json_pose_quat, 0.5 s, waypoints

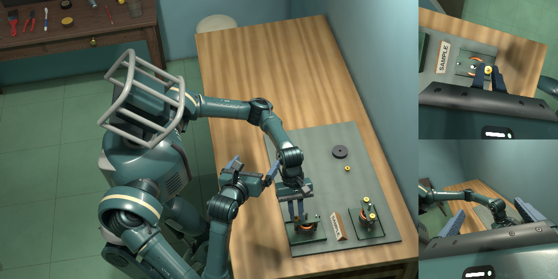R 384 -50 432, 22 94 -25, 96 -17 21, 110. L 495 2 116, 15 -41 -90, -93 -36 1, 16. Base. Camera 596 -992 1635, -22 63 -75, 97 23 -10
{"right": {"position": [0.384, -0.050, 0.432], "rotation": [0.325, -0.563, -0.557, -0.518], "gripper": 0.110}, "left": {"position": [0.495, 0.002, 0.116], "rotation": [0.130, 0.804, -0.550, 0.185], "gripper": 0.016}, "base": [0.000, 0.000, 0.000]}

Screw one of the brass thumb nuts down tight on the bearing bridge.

{"left": {"rotation": [0.130, 0.804, -0.550, 0.184], "gripper": 0.026}}
